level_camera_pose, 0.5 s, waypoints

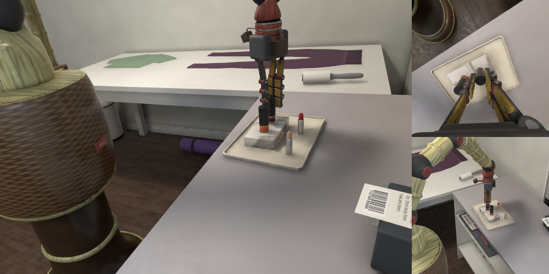R 141 289 733, 1 100 0, 80 0 60, 23. Camera 384, -6 46 89, 99 12 0
R535572433501600500580500560023

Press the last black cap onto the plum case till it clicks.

R535574433500600500580500560000
